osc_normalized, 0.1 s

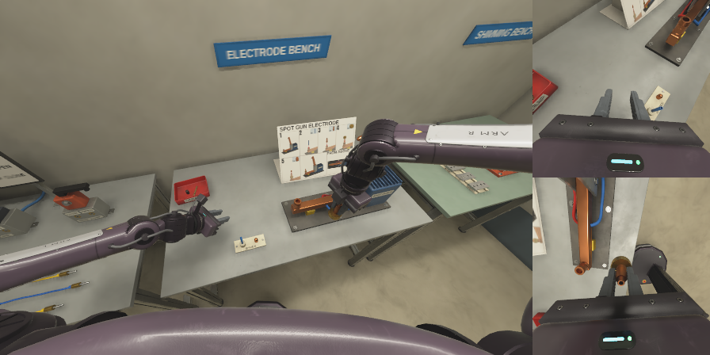R 438 -225 251, 1 -1 -100, -87 -49 0, 19. L 454 182 144, 56 -43 -71, -63 -77 -3, 32. Base. Head 2 50. Camera 133 3 765, 64 2 -77, 3 -100 0

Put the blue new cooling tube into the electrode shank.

[0.000, 0.000, 0.000, 0.000, 0.000, 0.000, 0.99, -0.107, -0.098, 0.013, 0.018, 0.032, -0.090, 0.41, 0.000, 0.000, 0.000, 0.000, 0.000]
